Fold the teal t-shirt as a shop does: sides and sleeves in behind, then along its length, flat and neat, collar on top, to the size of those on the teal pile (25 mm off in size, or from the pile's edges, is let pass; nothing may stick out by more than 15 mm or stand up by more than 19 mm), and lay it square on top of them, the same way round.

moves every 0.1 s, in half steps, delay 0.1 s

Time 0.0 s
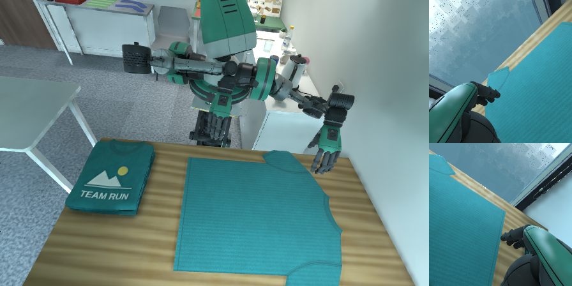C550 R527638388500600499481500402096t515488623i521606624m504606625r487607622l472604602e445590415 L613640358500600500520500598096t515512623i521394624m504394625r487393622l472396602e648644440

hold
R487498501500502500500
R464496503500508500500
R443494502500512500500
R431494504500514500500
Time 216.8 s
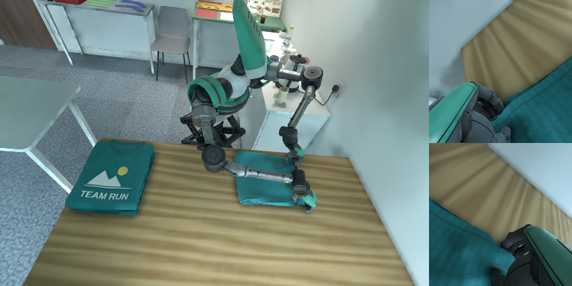C550 R623701341494600501600506492019t516535621i521568624m504570624r487573622l473574610e520657360 L625702395490599500401490503011t516459618i520436623m504430623r487427622l472425609e642622467

R496516498t500496502i500499501m500499501r500497500l500497500 L500510500t500498501i500505499r500508500l500508500
R494516500499500502500t500492503i500502501m500501501r500502500l500502500 L500512500501500503500t500502502i500504500r500506500l500506500
R492516499t500488503i500504501m500503501r500505500l500505500 L497514501t500505503i500502500m500502500r500502500l500502500
R492518499501500503500i500501500m500501500r500503500l500503500 L496514500501500503500t499511504i500499501m500500501r500498500l500498500
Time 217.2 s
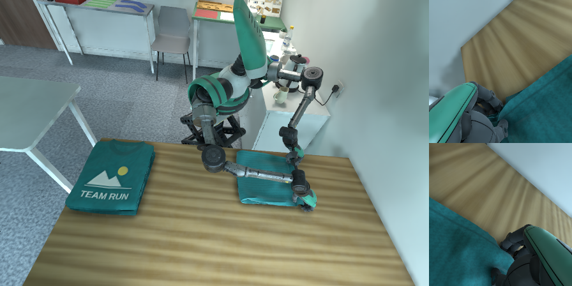C550 R623701341494600501599506492021t515534622i521570625m504570625r487569622l472571610e520657360 L625702395489599500401489502008t516457619i520436624m504433624r487435622l472433609e642623467

R492518499501500503500t500487503 L493512501503500503500t498516505i501496501m500499501r500496500l500496500
R490518498500500504500t500491503i500497500m500498500r500497500l500498500 Lt498515505i501498501m500500501r500498500l500498500
Rt500497502m500499500r500494500l500495500 L494514500500500504500t499515505
R491518496502500505500t501511498i500491498m500496499r500495500 L494514500500500504500t499511504m500502500r500502500l500502500
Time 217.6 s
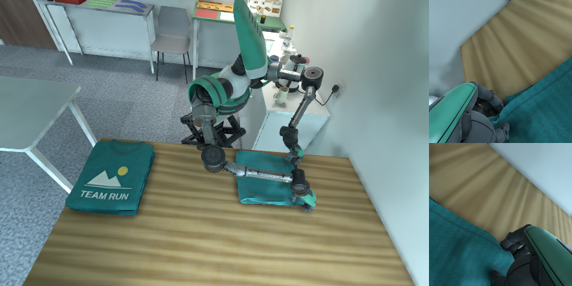C550 R622701341492600500599508492025t515530623i521570625m504570625r487570622l472572610e520657360 L625702395487599500401487502015t516463621i521434625m504433625r487432622l472430609e642623467

R491518496t503523492i500484496m500492498r500496500l500496500 L493514501502502505500t500504502i500502500r500506500l500506500
R491518496t503528488i500481494m500490497l500497500 L493514501502502505500t501490497i499508498m500505498
R494516498501500503500t503526488r500497500l500497500 L494512500502500505500t503478491i499515495m501508497
R496514498500500504500i499484495m500493498r500497500l500497500 L496512500502500505500t503474488i499518494m501509497r500502500l500502500
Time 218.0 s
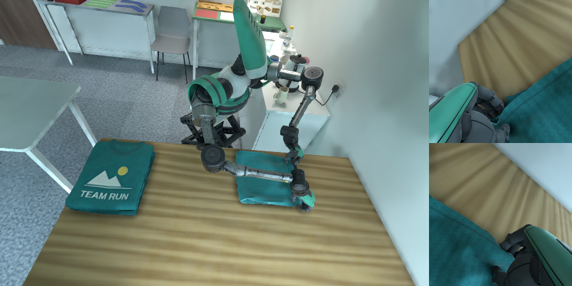C550 R620701341490600501599510492008t517541620i521564624m504564624r487565622l472567610e520657360 L623702395484599500401484503009t516461621i521437625m504436624r487438622l472436609e642623468

R496514498t502520491i499483494m501493498r500497500l500497500 L498512499502500505500r500502500
R494516498500500504500r500497500 L498512499501500507500m500507498l500502500
R493516497501500507500t503521490i499482494m501492497l500497500 L497512501501500507500t503477488i499516494m500508497r500502500l500502500
R492516499501500509500i499481494r500498500 L496514500501500507500m500509497r500502500l500503500
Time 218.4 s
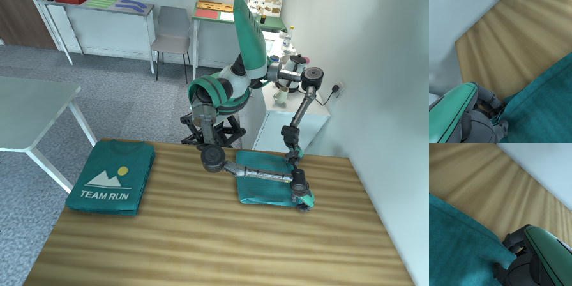C550 R620701341488599501599512493006t516543620i522564625m504564624r487561622l472564610e520656360 L623702395480598501402480502004t516457620i521439624m504438624r487440622l472438609e643624468

L496514500501500507500t503477488i499517494r500502500
R492518499500500506500t502521490m500491497r500499500 Li500517494
Rr500499500l500499500 L497512501
Ri498480493m500491497r500499500 Lt504476488m500509497r500501500
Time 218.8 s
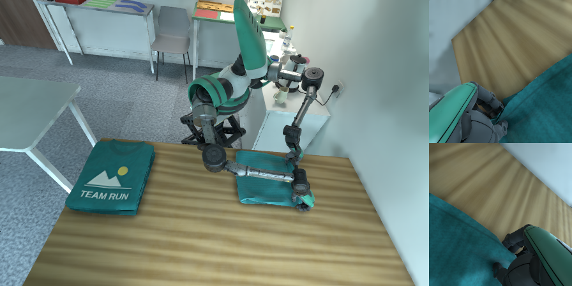C550 R620701341486599501599514492006t517544620i522564625m504564624r487560622l472562610e521656360 L623702395477597500403477502003t515457621i520439624m504439624r487442622l472440609e644624469

R494518498t502522489m500491497r500498500l500498500 Li499517494l501501500
L497514501r500502500
Rt503522489m501491497 Lm500510497l500502500
Ri499479493 Lt504475487i500518493
L497512501l500501500
Lm501510496r500501500
R494516498t503523488m500490496 L497514501
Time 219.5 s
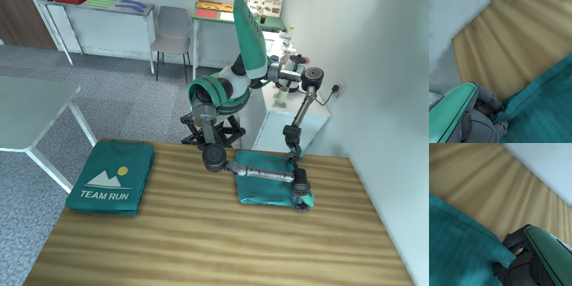C550 R619701341486599501599514492005t517544620i522564625m504562625r487558622l472560610e521656360 L623702395477597500403477502002t515457621i521440625m504439625r487444622l473442609e644624469

Rr500499500
Ri498478492l501499500
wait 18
R494510498 L497506501
R495504496501498503500 L497500501501500498500
R497496497 L496492500502500496500i499519493r500501499l500501500
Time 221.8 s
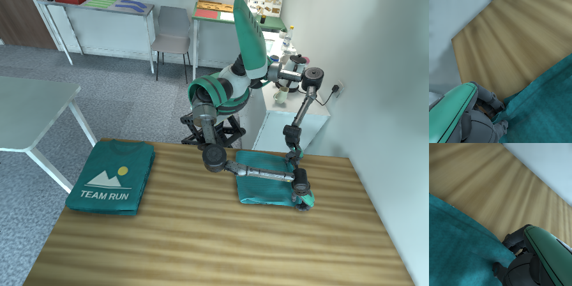C550 R619701341485599502599515493004t517544621i522564626m503562625r487557622l473559610e521656360 L622702395477597501403477502002t515456621i521440625m504439625r487444622l473442609e644624469

R499486497499498502500m501490496 L496484500
R498478499500498500500t502524488 L496476500500500496500t504475487
R498472499i498478492r500499500 L496472500500500496500t504474486m501511496r500501500
R498470499499498497500l500499500 L494470500500502494500i498519492
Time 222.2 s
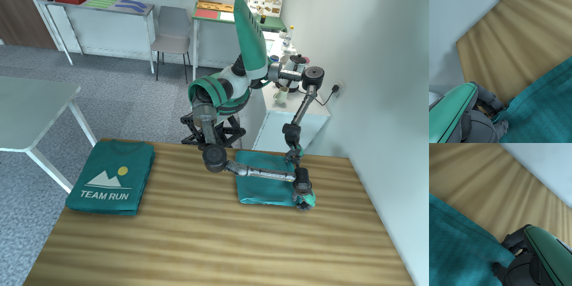C550 R619697341485599501599515494004t517544621i522564626m503561625r487557622l473559610e521655359 L622697395480598501402480502002t516456621i522440625m504439625r487444621l472443609e643622469

R498468499500498496500i498477492 L491470501501502492500r500501500l500501500
R494466498500498494500t503525487r500499500 L488468502499500491500r500501500
R492464499500498494500m501490496 L485466500499500491500t504473486
R487464499500498494500l500499500 L482464501499500491500i500520492e484474491
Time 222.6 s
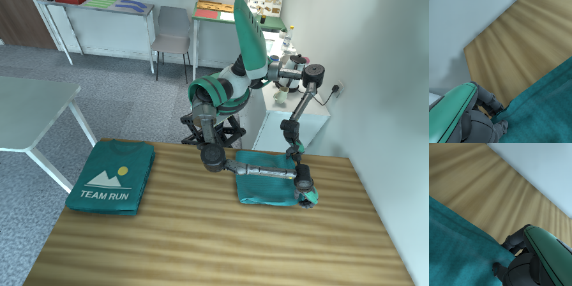C550 R618690341489599501599511496004t516544621i519564626m503561625r487555622l473558610e519653359 L620691395486599501401486503002t515456621i520440625m505440625r487446622l472444609e641618468

R485464500500498494500t503526486r500499500 L482464501499502491500
R483464499500500494500i500476491m501490496 L480462501499502491500r500501500
R480466501500500494500 L476464501501500492500m500512495
R480464501500498494500 L476464501501500492500
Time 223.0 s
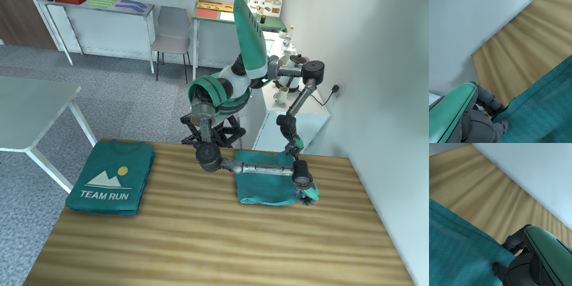C550 R615682341493600501600507496003t516544621i518564626m504560625r487555622l473557610e514651358 L616683396493600501400493503001t515456622i520440626m505439626r487446622l472444609e638613466

R478464500500498494500l500499500 L474464500501500492500
R478464500500500494500m501490496 L474464500499502491500l500501500
R476468501500500494500 L474466500499500491500
R476470501500498494500r500499500 L474470500500500494500
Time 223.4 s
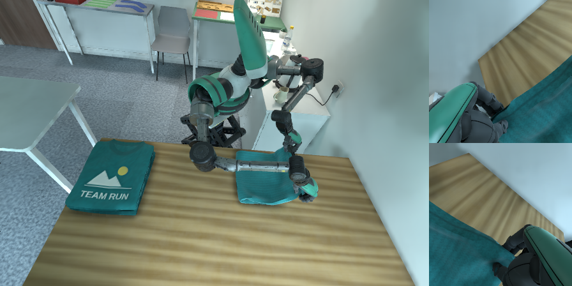C550 R610675341498600501600502497003t516544621i517564626m504559625r487554622l473556610e509650357 L611676396499600501400499504001t515456622i520440626m504440626r487446622l472445609e634609464

R478472500500498496500i502475491 L477472499500500496500e480480492
R480476501500500496500 L478476500500500496500
R484478502 L482478501500500496500
R489486500t503527486i502475490m501490496 L488486502
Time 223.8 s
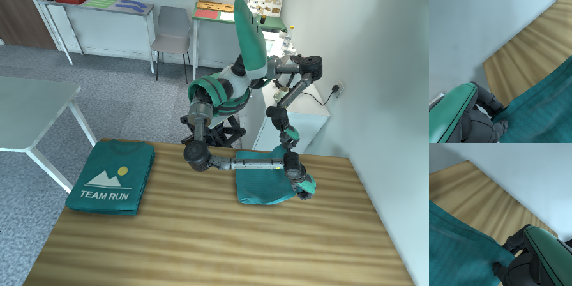C550 R606670341501600501600499498003t516544621i517564627m504559625r487554622l473556610e504649357 L607671396502600501400502504001t515456622i520440626m504440626r487446622l472445609e630606463

Rl500499500
R500500500500500500500 L500500500
Rr500499500
hold
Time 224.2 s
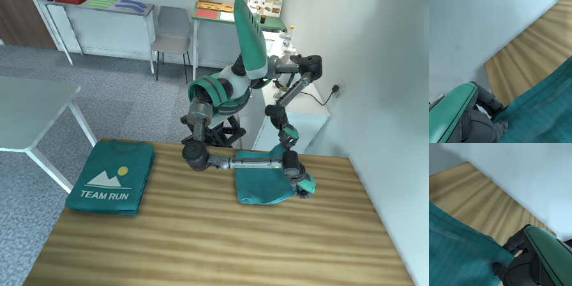C550 R606670341501600501600499498003t516544622i516564626m504559625r487553622l473555610e504649357 L606670396503600501400503504001t515456622i520440626m504439626r487446622l472445609e630606462

Rm501490495
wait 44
R500492500 L499494502
R499482502498500499500e500490504 L499484502499500497500e504502500
R499470502e501482507 L499470502e506500500
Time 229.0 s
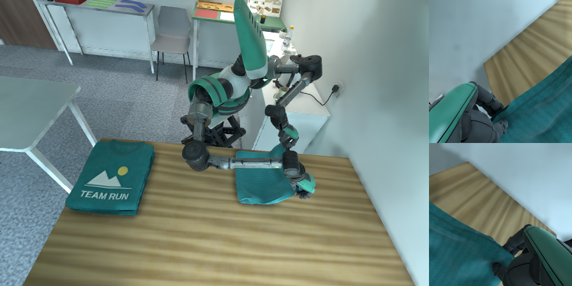C550 R606669341501600501600499498003t516544622i516564626m504559625r488553622l473555610e504648357 L606670396503600501400503504001t515456622i520440626m504440626r487446622l472445609e630606463

R499458502e504472512 L497460501e503490503
R498456504e507468514 L497458503e500482504
R499444502e507460516 L497448501e497474507
R499442502500500500500e509458515 L499444502e497474507
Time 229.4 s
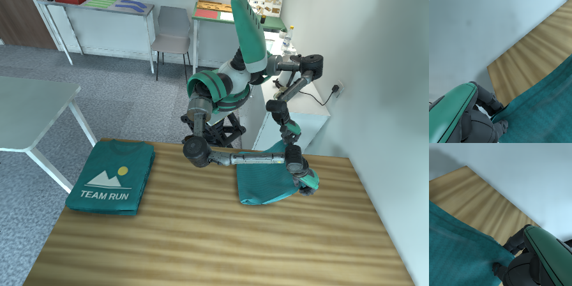C550 R606660341502600500600498498003t516544622i516564626m504559625r487553622l473555610e505641360 L606661396504600500400504504001t515456622i520440626m504439626r487446622l472445609e630603464

R500448500e505458513 L499448502e496472509
R500456500e504460512 L500454500e495470507
R500462500e502462512 L500462500e493470506
R500462500e502462512 L500462500e493472506
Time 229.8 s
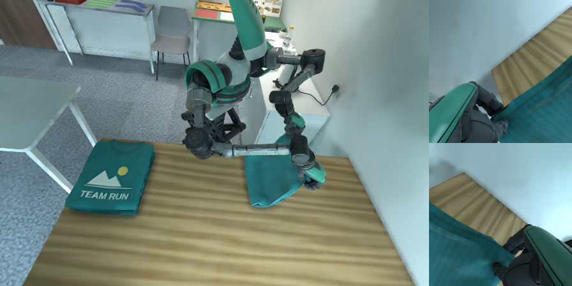C550 R606650341502600500600498498003t516544622i516564626m504559625r488553622l473555610e506633362 L606651396504600500400503504001t515456622i520440626m504439626r487446622l472445609e629596465

R500458500e504462512 L500460500e495472507
R500458500e504460512 L500458500e495470507
R499456502e504458512 L499456502e493468506
R500456500e504456512 L499454502e493468506
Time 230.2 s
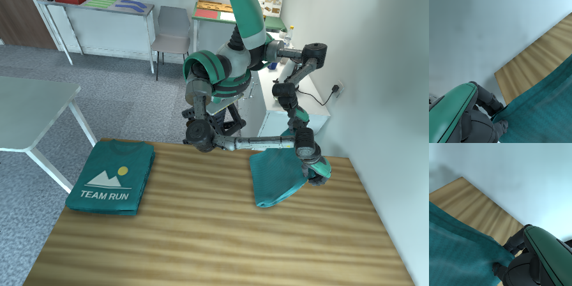C550 R606641341502600500600498498003t516544622i516564626m504559625r488553622l473555610e507625365 L606642396503600500400503504001t515456622i520440626m504439626r487446622l472445609e628590466

R500452500e504454510 L500452500e493466506
R500456500e504458510 L500456500e494468504
R500458500e504460510 L500458500e494470504
R500458500e504458510 L500456500e496470505
